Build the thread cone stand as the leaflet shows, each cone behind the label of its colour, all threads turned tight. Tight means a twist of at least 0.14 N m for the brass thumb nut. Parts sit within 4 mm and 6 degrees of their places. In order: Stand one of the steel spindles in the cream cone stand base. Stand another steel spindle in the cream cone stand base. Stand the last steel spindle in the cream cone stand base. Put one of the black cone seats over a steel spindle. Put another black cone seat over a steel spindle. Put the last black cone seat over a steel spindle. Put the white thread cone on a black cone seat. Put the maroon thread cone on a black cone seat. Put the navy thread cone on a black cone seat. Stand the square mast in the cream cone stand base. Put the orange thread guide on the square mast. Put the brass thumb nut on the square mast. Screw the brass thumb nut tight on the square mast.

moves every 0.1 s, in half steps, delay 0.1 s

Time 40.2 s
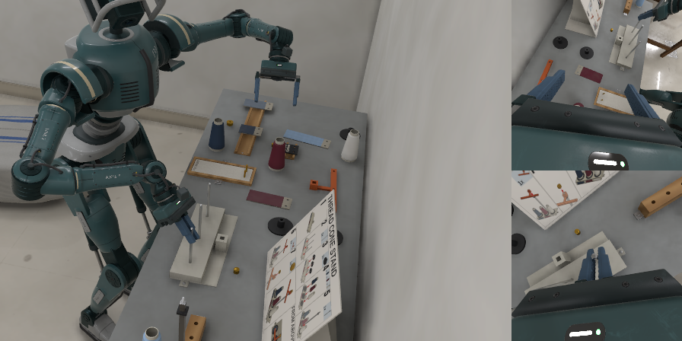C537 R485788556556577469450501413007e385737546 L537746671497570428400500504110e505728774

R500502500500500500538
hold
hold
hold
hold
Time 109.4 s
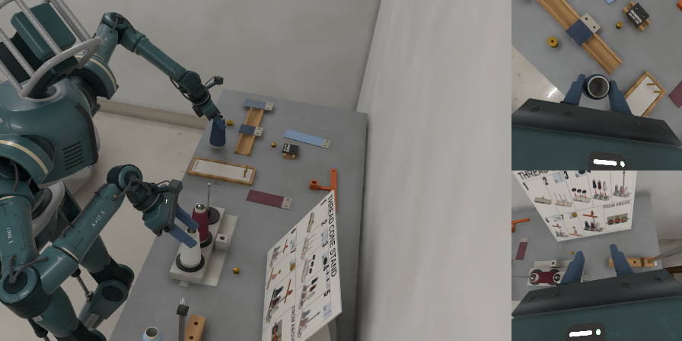C537 R487745515572570500500501400048e409735457 L496791705550584522539501408042e404716718

L531452408501524498500
L531458402500526500500
L531460402500526500500
L528460400500526500500
L522460398498526499500
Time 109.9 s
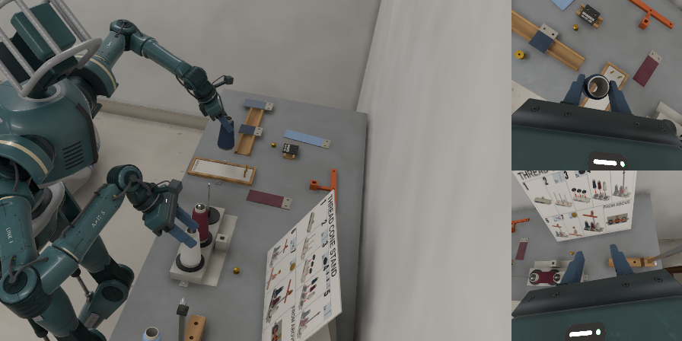C537 R487745515572570500500501400048e409735457 L504778680554583511517501402042e413722717

L513462399498526499500
L506460398500526500500
L499460398500526500500
L492460400500526500500e558516474
L485462399500526500500e559510470
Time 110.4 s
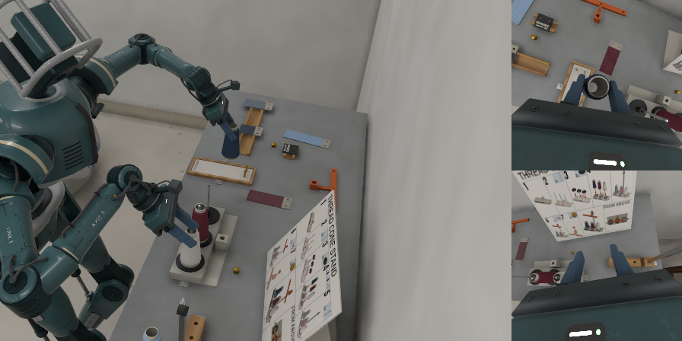C537 R487745515572570500500501400048e409735457 L507767653555583497493501400042e429730712

L476462400500526500500e560506466
L471462401499526502500
L465462402499526502500
L462466402500526500500
L461472401498528499500
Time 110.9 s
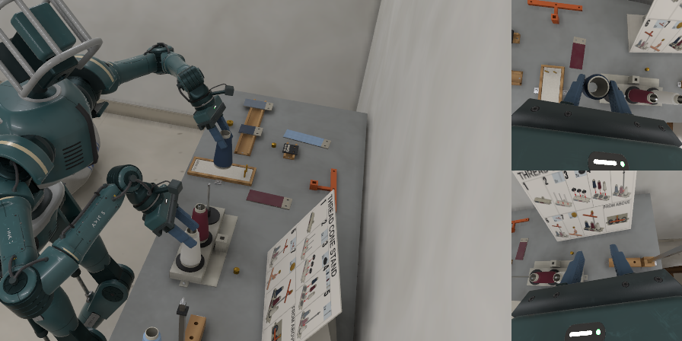C537 R487745515572570500500501400048e409735457 L501757626552584484469501405042e446732702

L467486413498524499500
L475504435499520502500
L485512461499514502500
L494510482
hold
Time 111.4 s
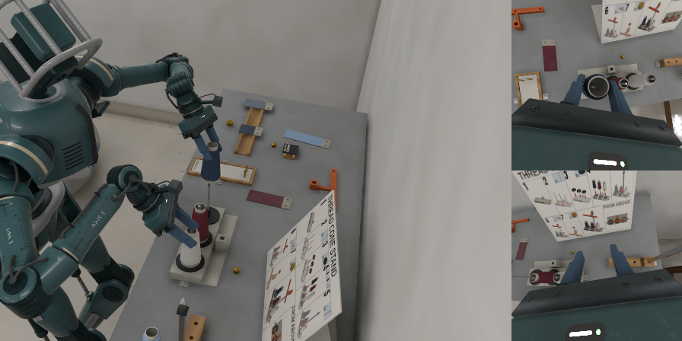C537 R487745515572570500500501400048e409735457 L493754606548584473451500413042e458734691

hold
L500498500
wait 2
L498520499
L498544499501500498500
L500566500
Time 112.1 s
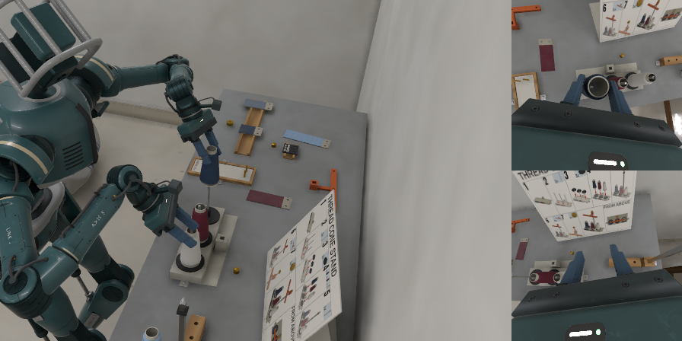C537 R487745515572570501500501400048e409735457 L493758605548584473450500413042e457735691

L500578503e482524514
L499582502
L499574502
L499556502
L499534502
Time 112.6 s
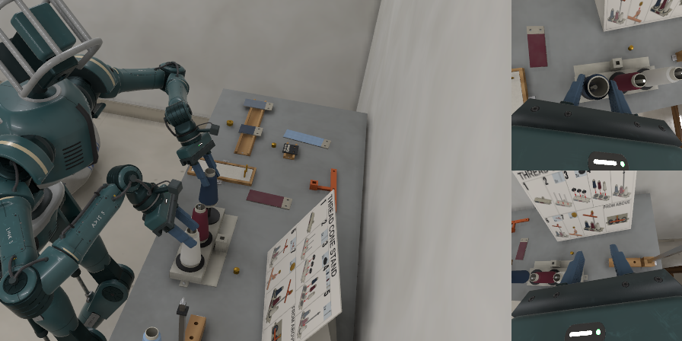C537 R487745515572570501500501400048e409735457 L493778605548583473450501413042e453742693

L500516500
L500506500
hold
hold
L497504500
L497510500
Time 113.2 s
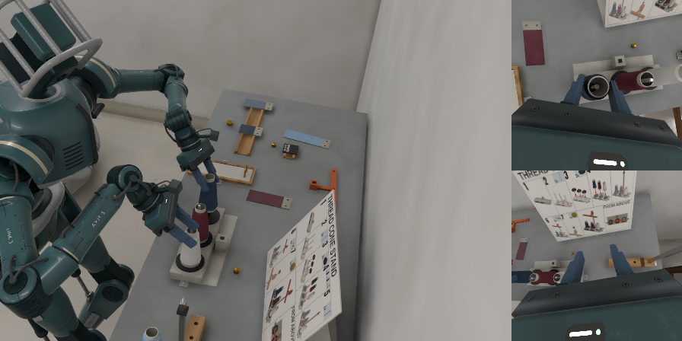C537 R487745515572570500500501400048e409735457 L492781605548583473450501413042e452744694

L498514499
L500518500
L500526500
L500532500
L500524500
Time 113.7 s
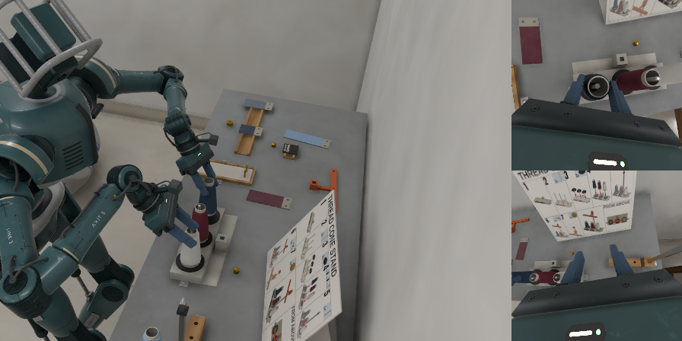C537 R487745515572570501500501400048e409735457 L492786605548583473450501413042e451746694

L500514500
L500506500
hold
L499502502502500501500
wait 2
R493504477500502503492 L500502500500500500523
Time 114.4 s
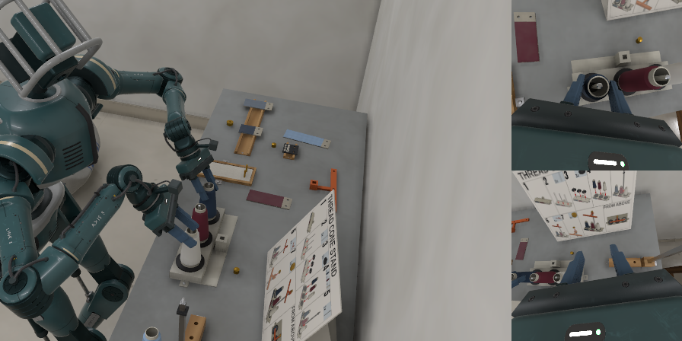C537 R487745515572570501500501400048e409735457 L492789605548583473450501413042e450748694

R484508452501506506500
R473516431499508507500
R467524419499508507500 L497498500502500501500
R465528415501508508500 L488480506
R464530413501510508500 L479452511
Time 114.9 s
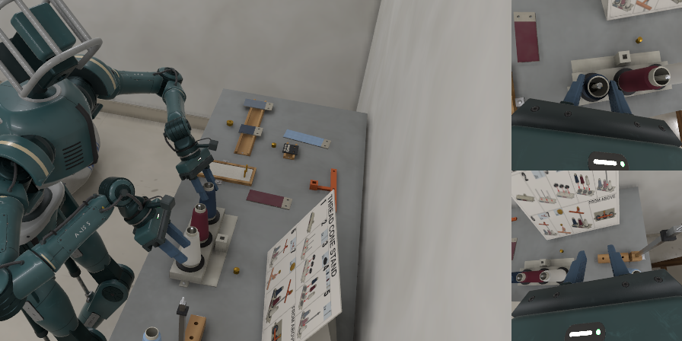C537 R482748501568573497495500400040e394732452 L492789606548584473450501413044e450748694

R464530413501510508500 L475424516
R465532415501510511500 L475408519498504499500
R471540417501510511500 L494406531497518495500
R482546425501508508500 L514416544493530492500
R501544447501506506500 L522426553493536492500
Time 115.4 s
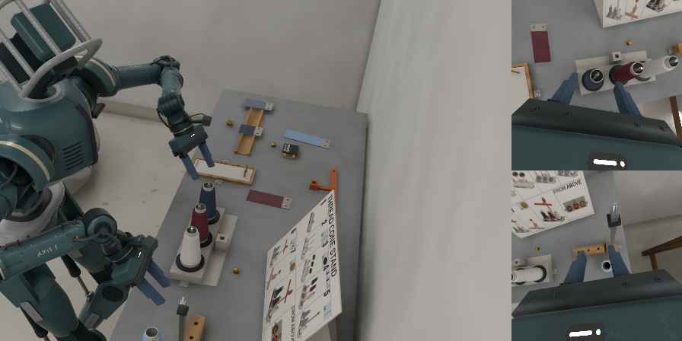C537 R473757478561579492486501401040e372723451 L487770611547583469445501416065e447738700

R515538471499504504500 L524432554492536491500
R513524490500502503500 L524436554491536493500
R505510497 L523438556491536493500
L520438556489538491500
L519446553489536491500
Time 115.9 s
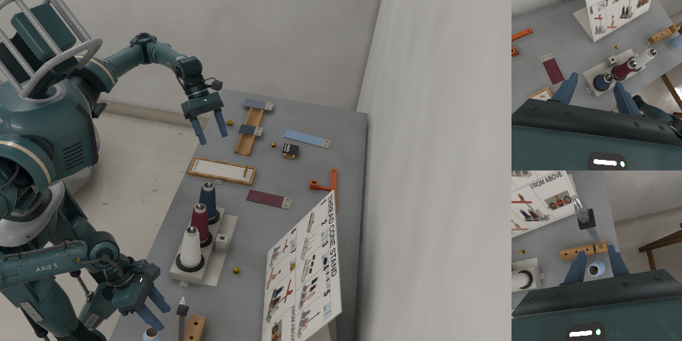C537 R474765470558581491483501402040e372723451 L493752625539577449421499439065e429728713

L517474544492530494500
L511502531492524497500
L505510516496514499500
L501506506498506499500
L500502500
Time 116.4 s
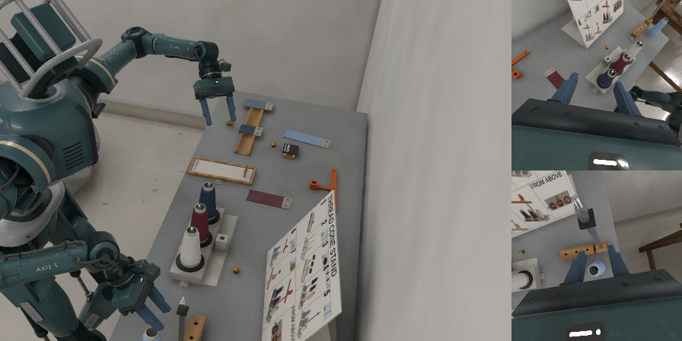C537 R474765470558581491483501402040e372723451 L497746636528570434408499460065e423725715

hold
hold
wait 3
R502500501
hold
hold
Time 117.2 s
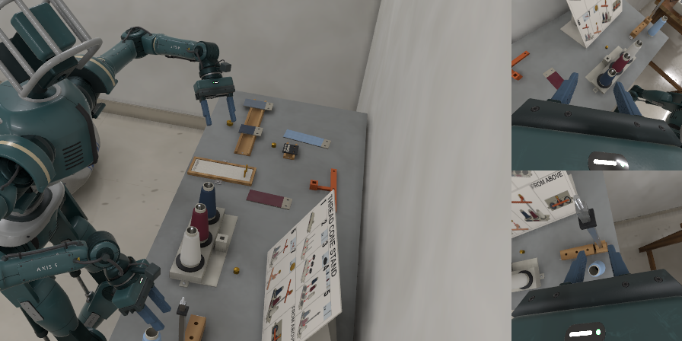C537 R475765470558581491483501402040e372724451 L497746636527570434408499461065e423725715

hold
R515510497
R531522493499498502500
R540530491
R543528490
R536522493
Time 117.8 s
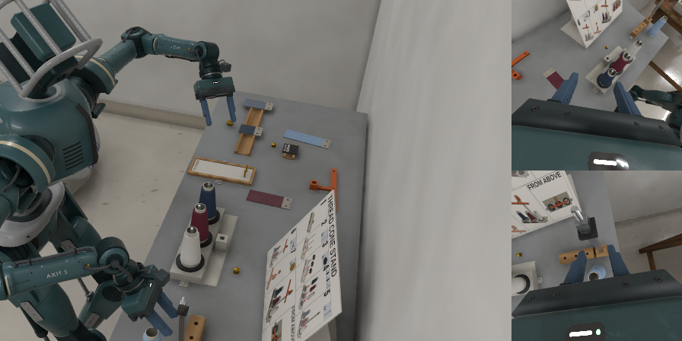C537 R480769469557581491483501401040e377728451 L497746635527570434408499461065e423725715

R529516495
R515510497
R506504499
hold
hold
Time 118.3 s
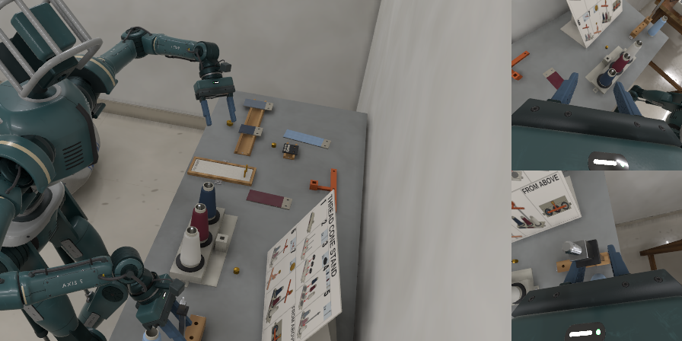C537 R487773468558581491483501401040e383732451 L497746635527570434408499461065e423725715

R500500500
hold
R500500500500498500460
hold
hold
hold
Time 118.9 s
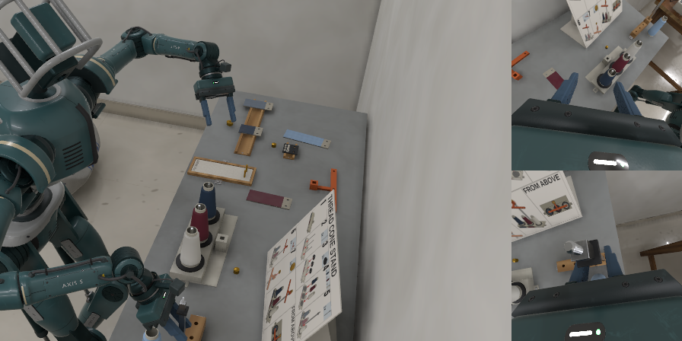C537 R487773468558581491484501401023e383732451 L497746636527570434408499461065e423725715

hold
hold
R500496500
R500476500
R500450500
R500430500
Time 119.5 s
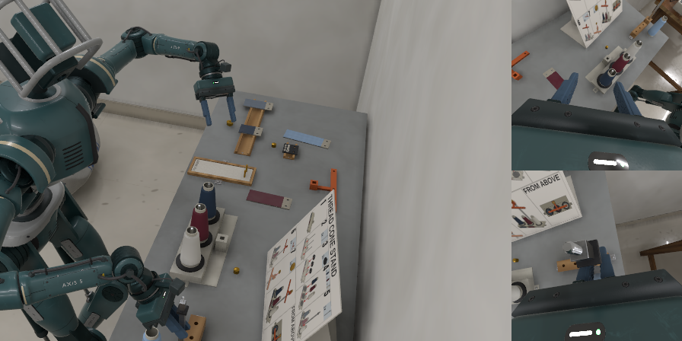C537 R487771468558581491484501401012e383732451 L497746635527570434408499461065e423725715

R500420500
R501406498
R501396498
R501396498e536484503
R500404500
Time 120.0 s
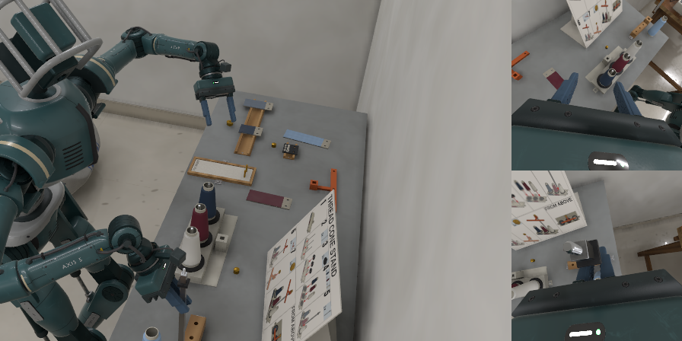C537 R486751468558581491484500401012e388730451 L497746635527570434408499461065e423725715

R500428500
R500454500
R501478498
hold
R500498500
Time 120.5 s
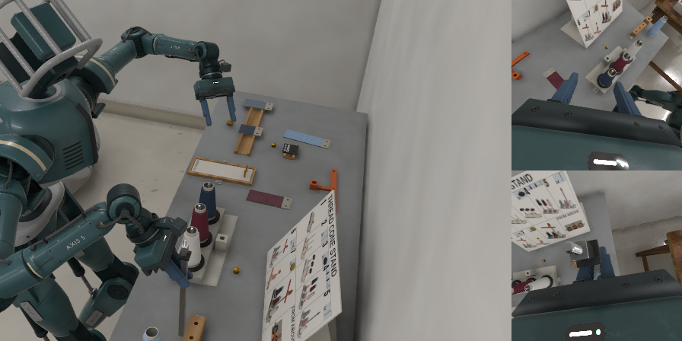C537 R486731468558581491484500401012e395727452 L497746635527570434408499461065e423725715

hold
hold
B501503496
B502509489
R502500501500502500500 B503515482
B503520475
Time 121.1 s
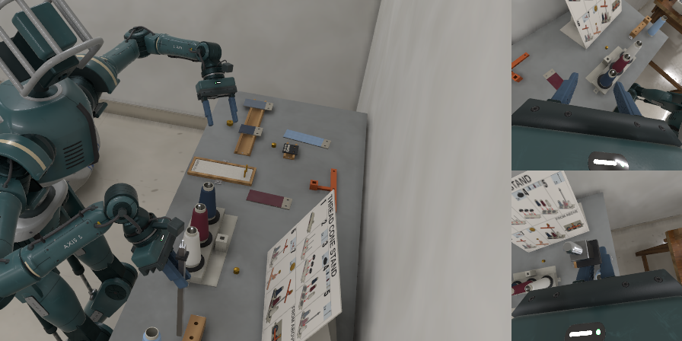C537 R485731467558581490482500402012e394727453 L498746635526570434407499463065e425725716

B504525469
B506529464
B507532460
B507534457
B507535455
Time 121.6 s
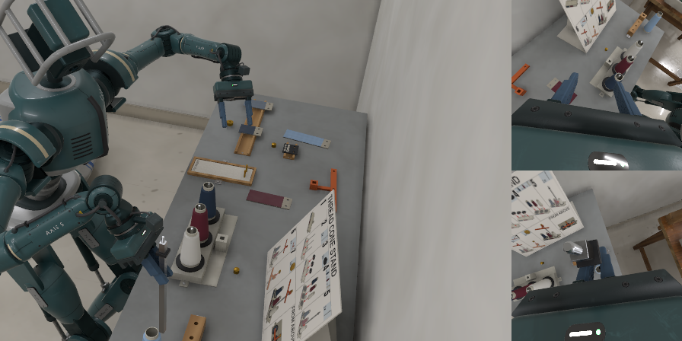C537 R475731469556581482469500405012e383727465 L510746633517570431403499475065e446725722

B507535456
B507534457
B507532460
B506529464
B505524469
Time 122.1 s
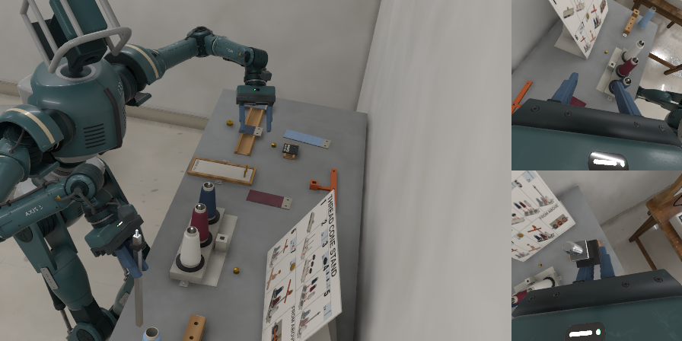C537 R462731472552581473454500411012e371727483 L523746628506570429400499491065e475725726

B504519475
B503514481
B501509489
hold
hold
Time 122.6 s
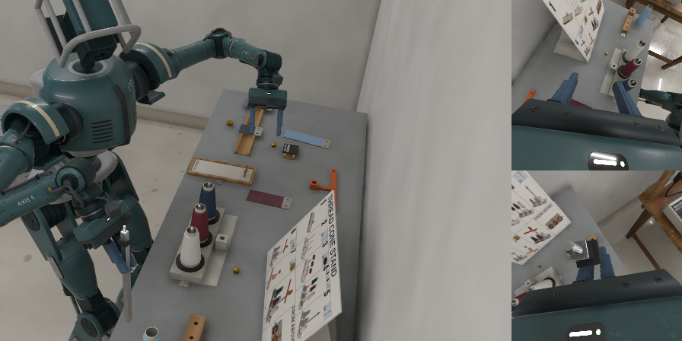C537 R456731474550581470448500415012e366727494 L529746626500570429400499498065e490725727

hold
hold
hold
hold
hold
R527500521500498500500
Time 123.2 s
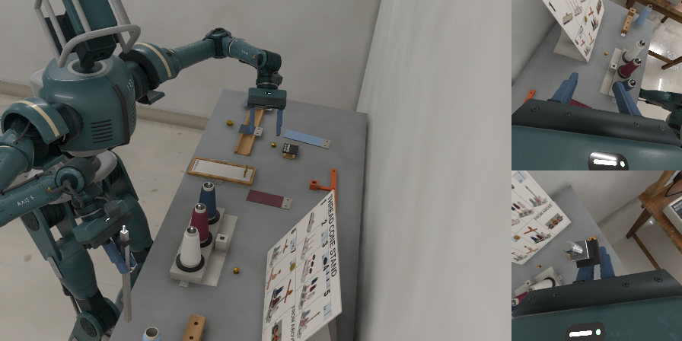C537 R456731474550581470448500415012e366727494 L528746626501570429400499498065e490725727

R555504543500494500500
R573508562500492500500
R579512572500492500500
R579516577500492500500
R578518582500490500500
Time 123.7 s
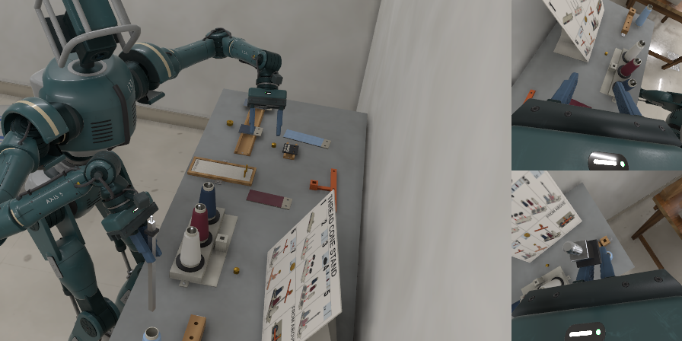C537 R470733486551581472452500412012e380729492 L528746626501570429400499498065e490725727

R574522583500490500500
R570524585500490497500
R567524590500490497500
R561524594500490500500
R555524599500490500500
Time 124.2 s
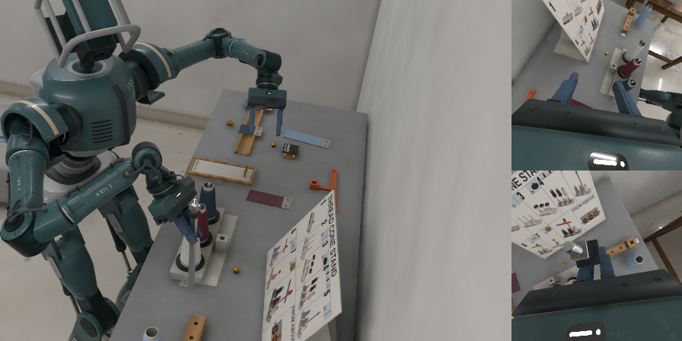C537 R490739509554581477460500408012e401732496 L528746626501570429400499498065e490725727

R548524601500490500500
R538522604500490500500
R532522606501490498500
R523522610501490498500
R516524609500490500500
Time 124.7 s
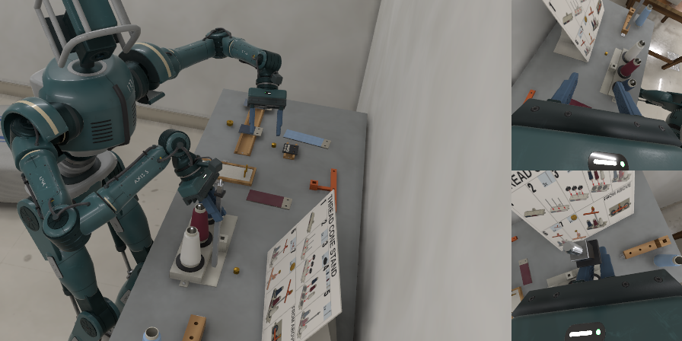C537 R502746536556581482469500405012e419735504 L528746626501570429400499498065e490725727

R509524611500490500500
R508526610500490500500
R506530609500488500500
R507536605500488500500
R504540579500492500500
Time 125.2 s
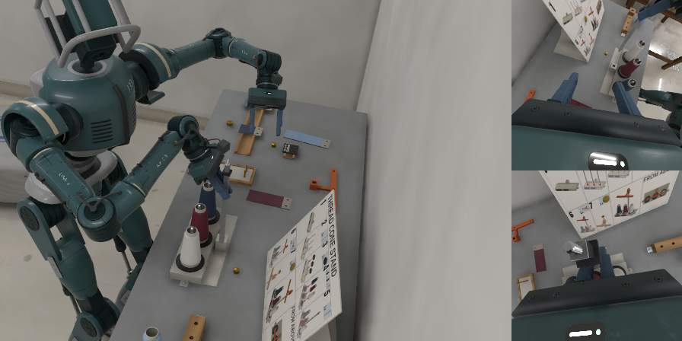C537 R505753566557581487478500402012e434737516 L528746626501570429400499498065e490725727

R502540552502494501500
R500526526
R501508508
hold
hold
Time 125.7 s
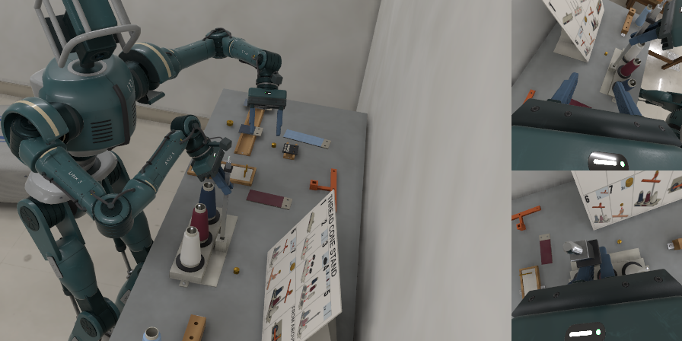C537 R506761579557582490482501402012e439741523 L528746626501570429400499498065e490725727

hold
hold
hold
R498500499
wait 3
R500502500
R500504500
R500508500
R500508500
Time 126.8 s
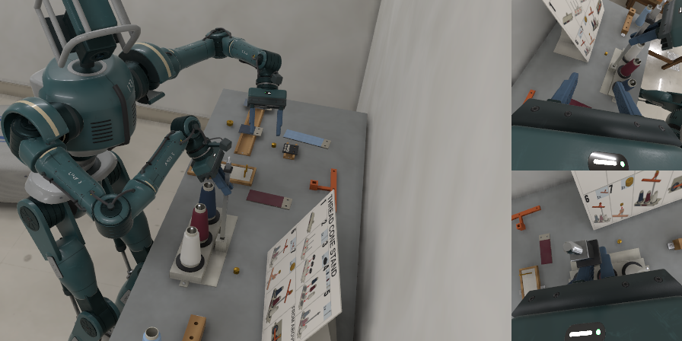C537 R506762579557582490482501402012e439741523 L528746626501570429400499498065e490725727

R500510500
R500510500
R500506500
R500502500
hold
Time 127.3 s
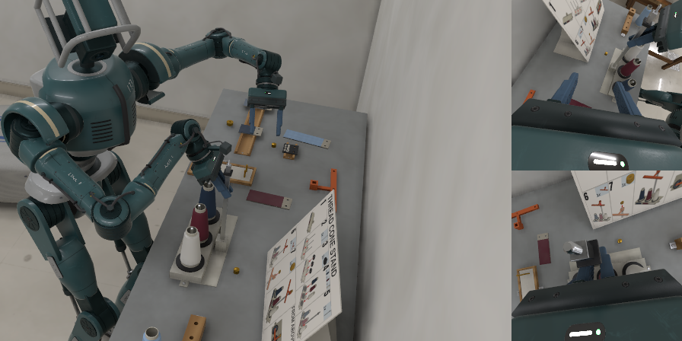C537 R506764578557582490482501402012e438743522 L528746626501570429400499498065e490725727

hold
R500500500
hold
R500502500
R498510499501500498500
R497520500
R497530500
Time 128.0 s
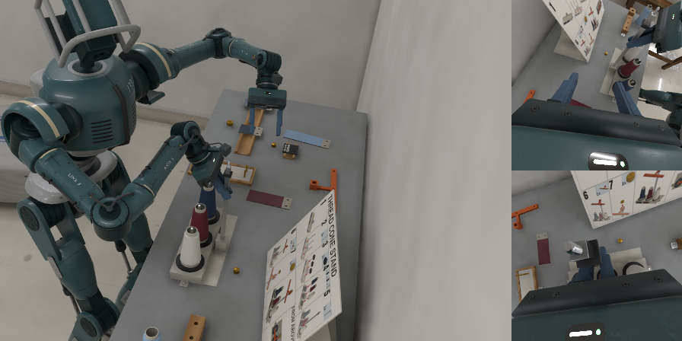C537 R506766578557581491482501402012e438743522 L528746626501570429400499498065e490725727

R500536500
R500532500
R500522500
R500510500
hold
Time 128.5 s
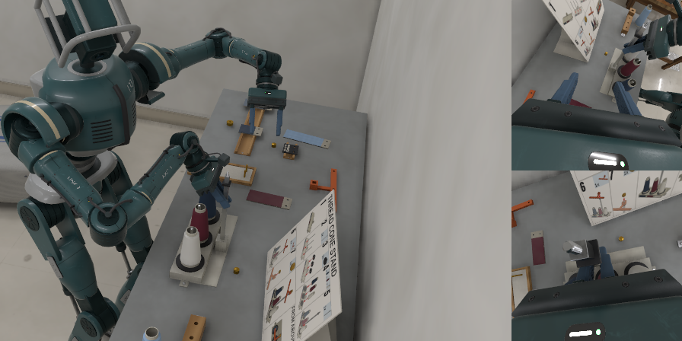C537 R505773578558581491482501402012e436747522 L528746626501570429400499498065e490725727

hold
R500506500500500500528 L522508507503472500481
L545516517507442501500
L553522523506432502500
R497498500 L553530523506430502500
R479490504 L553536523506430502500
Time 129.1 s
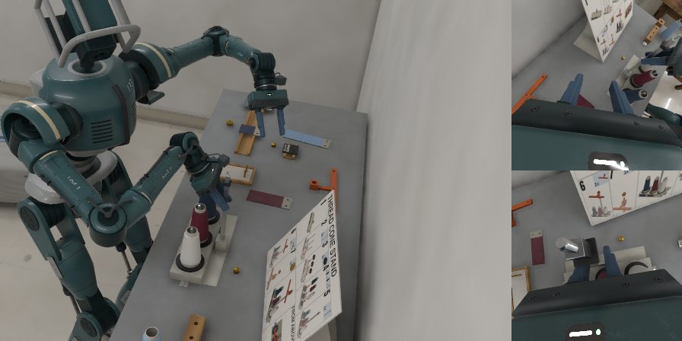C537 R505774578558581491482501402029e436748522 L536749629524573436406499465046e488724729

R458478508 L552542525506430505500
R445458505 L550546527505430507500
R442442496 L550548527503430505500
R450444463500502497500 L549548528503430505500
R456452430499504494500 L546550529505428507500
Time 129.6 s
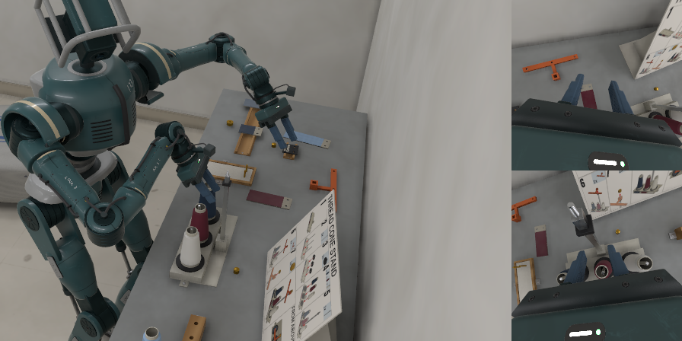C537 R496767579558581491482501402040e434745519 L548759635552577462441500419046e493729724

R461460411499504494500 L543548526504430508500
R460466408498504496500e422492441 L540548526502430507500e539530444
R459468407498506496500 L536548528502430507500
R457470408497506495500 L535546527499430507500
R457470408497504495500 L532546525498430509500
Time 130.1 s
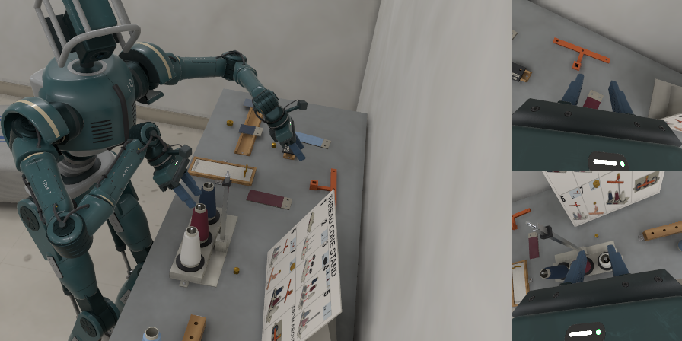C537 R483754557562578488479501402040e415741503 L561773643559581506509501400046e503737710

R459472407499504494500 L532546525497430508500
R459472407499504494500 L530544521498432506500
R457472408498504496500 L527546521498432506500
R457472408498504496500 L525546520495432506500e520504442
R457472406498504493500 L527548521495430503500e517500442
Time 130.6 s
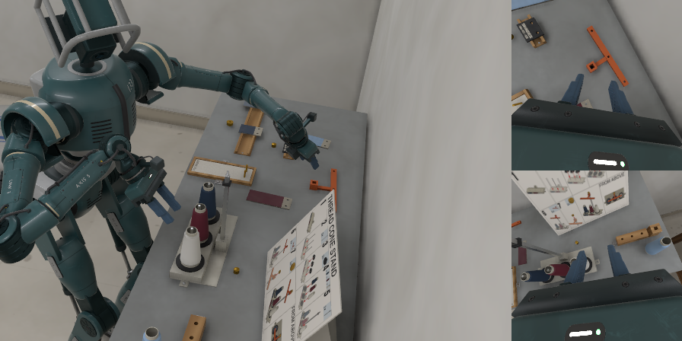C537 R472747532565574484475501403040e386736494 L570785649539584537567501426046e510745693

R457478406498506493500 L528550519493432502500
R459486410499506494500 L524556518493434502500
R467504431498504496500 L518556519494444501500
R477518454498502496500 L512550517496458499500
R490516477 L507532511497478500500
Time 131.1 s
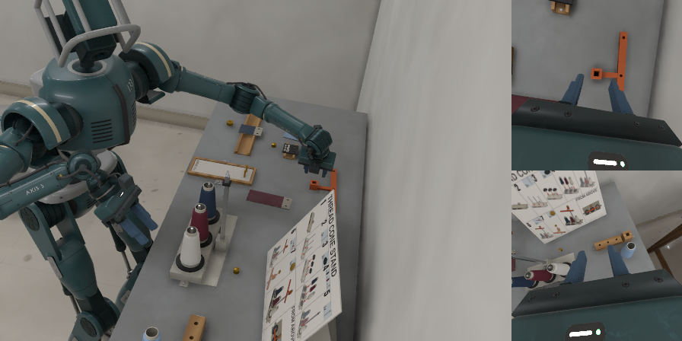C537 R461742509568570480471501404040e357729496 L576799655510587548598500479046e513747677

R497506490 L503512502
L503502500498500499500
R500502500
L500500500500500500500
L500500500
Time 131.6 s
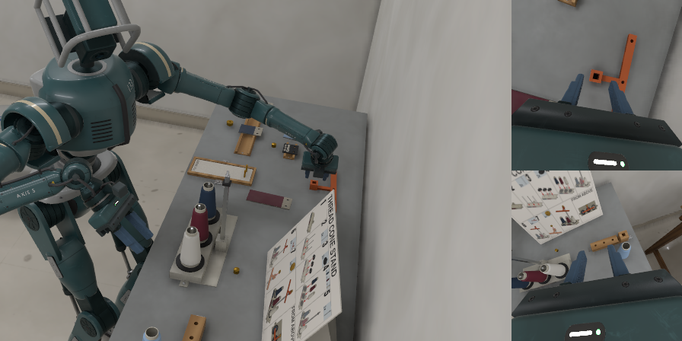C537 R460744506569569480471501404040e352727497 L577803657505588548599500489046e513748673

L500500500
L500504503
L501522508
L502540517
L502546520
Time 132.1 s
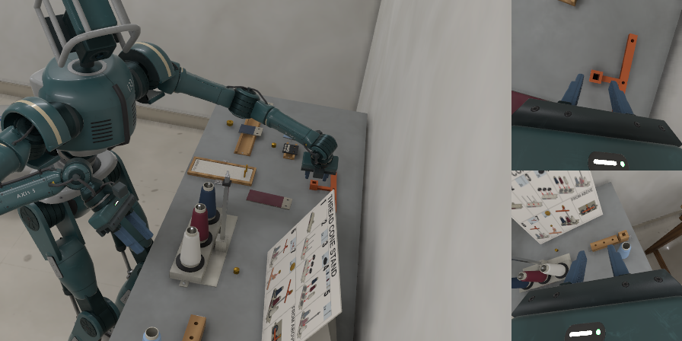C537 R460745506569569480471501404040e353727497 L577805657505588548599500489046e513749673

L502538517
L501524508
L500510503
hold
hold
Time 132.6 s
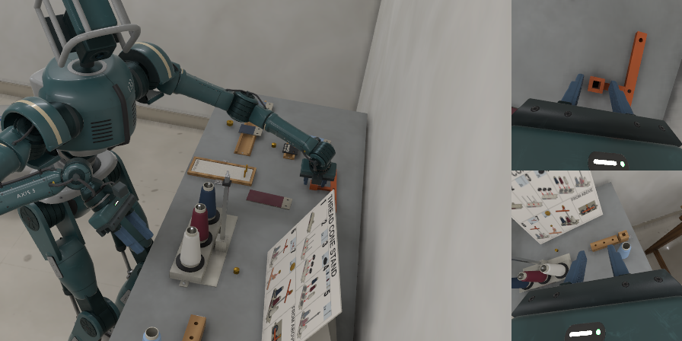C537 R460745506569569480471501404040e353727497 L578813661505588548599500489046e512751673

hold
hold
L500500500500500500460
L500500500500500500460
L500500500500500500460
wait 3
L500500500500500500460
L500500500500500500467
